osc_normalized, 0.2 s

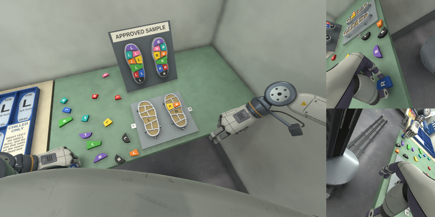R 365 -188 106, 0 1 -100, -49 87 1, 86, tips 15 -4 124, 24 98 126, 6 98 126, -10 40 66, -22 39 60. L 168 382 17, 0 0 -100, -66 75 0, 11, tips 15 -27 124, 15 -63 125, 6 -44 72, -10 -40 64, -21 -39 58. Base. Head 10 57. Camera 119 12 625, 53 9 -84, 17 -99 0

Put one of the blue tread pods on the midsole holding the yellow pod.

[0.000, 0.000, 0.000, 0.000, 0.000, 0.000, -0.80, 0.000, 0.000, 0.000, 0.000, 0.000, 0.000, 0.000, 0.000, 0.000, 0.000, 0.000, 0.000, 0.000, 0.000, 0.000, 0.000, 0.000, 0.000, 0.000, 0.000, 0.000, 1.00, 0.000, -0.009, -0.002, 0.002, 0.007, 0.002, 0.000, -0.001, -0.010, 0.000, 0.000, -0.011, 0.002, 0.000, -0.007, 0.000, 0.000, 0.000, 0.000, 0.000]
